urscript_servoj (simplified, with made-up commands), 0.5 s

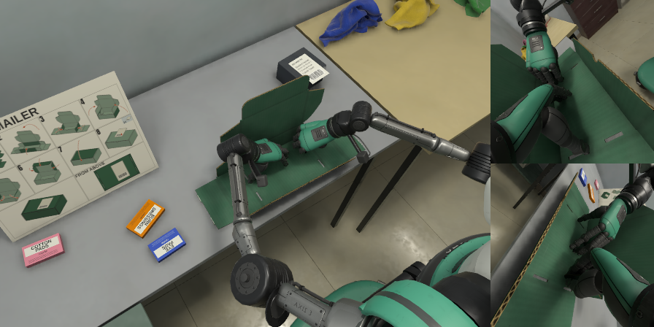R joints 44 25 -47 86 50 -58 -47, 567 -54 820, 36 -13 -92, 23 97 -5, 0, tips 15 40 123, 20 53 125, 4 51 124, -12 48 120, -27 48 109. L joints 57 22 -50 60 85 -73 -71, 560 83 815, 3 -3 -100, 0 100 -3, 96, tips 14 13 122, 21 -106 124, 4 -107 125, -13 -107 122, -28 -104 102. Torso joints 268. Base. Camera 124 456 1777, 44 -29 -85, -52 -85 2
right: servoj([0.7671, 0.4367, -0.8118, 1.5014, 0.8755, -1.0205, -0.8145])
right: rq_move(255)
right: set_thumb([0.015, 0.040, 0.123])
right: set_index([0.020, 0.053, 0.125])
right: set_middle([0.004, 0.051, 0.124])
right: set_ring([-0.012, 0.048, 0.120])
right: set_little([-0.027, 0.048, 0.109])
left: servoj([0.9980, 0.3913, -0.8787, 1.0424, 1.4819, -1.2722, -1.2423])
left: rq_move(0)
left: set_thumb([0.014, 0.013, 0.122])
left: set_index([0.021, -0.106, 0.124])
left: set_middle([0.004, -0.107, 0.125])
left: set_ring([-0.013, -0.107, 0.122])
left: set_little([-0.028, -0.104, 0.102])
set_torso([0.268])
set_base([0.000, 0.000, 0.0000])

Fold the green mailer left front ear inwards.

right: servoj([0.7682, 0.4260, -0.8166, 1.4535, 0.8865, -1.0114, -0.8362])
right: set_thumb([0.020, 0.071, 0.107])
right: set_index([0.020, 0.034, 0.116])
right: set_middle([0.004, 0.044, 0.120])
right: set_ring([-0.012, 0.046, 0.119])
left: servoj([0.9504, 0.5001, -0.8198, 1.2523, 1.4955, -1.2715, -1.0605])
left: set_thumb([0.019, 0.009, 0.123])
left: set_middle([0.004, -0.101, 0.128])
set_torso([0.266])
set_base([0.000, 0.000, -0.0002])
